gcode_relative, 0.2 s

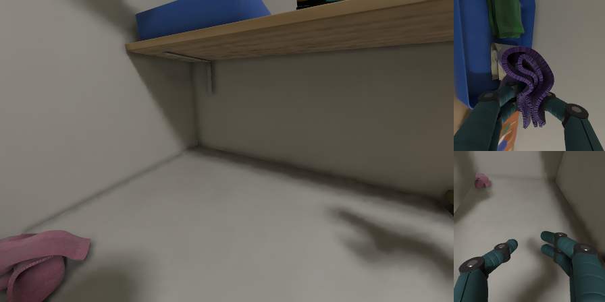R 451 -226 981, 16 80 -58, 99 -11 12, 35, tips 0 -26 146, 12 25 146, -12 26 147. L 575 255 1383, 86 1 -50, 50 1 86, 4, tips 0 14 145, 12 -8 148, -12 -7 147. Base. Head 26 24. Camera 191 40 1074, 82 40 -41, 43 -90 0

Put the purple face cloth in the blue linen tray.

T1 G91 G1 X0.0 Y0.0 Z0.0 A0.0 B0.0 C0.0 S35.0
T2 G91 G1 X10.4 Y1.7 Z-0.2 A0.0 B0.0 C0.0 S0.0
